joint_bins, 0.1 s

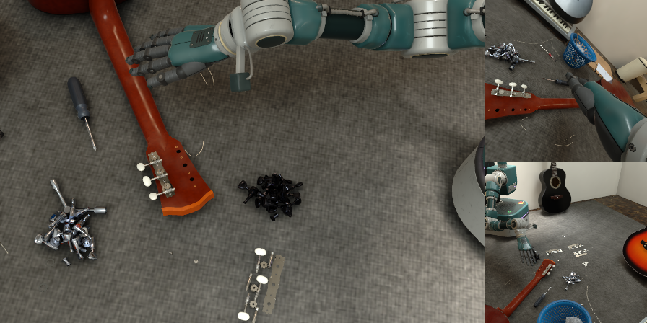R joints 9 39 22 89 14 -77 26, 488 -570 164, 0 -5 -100, 68 -73 4, 29, tips 55 104 74, 26 141 100, 4 154 102, -17 145 97, -40 123 85. Torso joints 9. Camera 823 -87 1004, -34 -33 -88, -80 60 8

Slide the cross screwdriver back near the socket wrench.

done
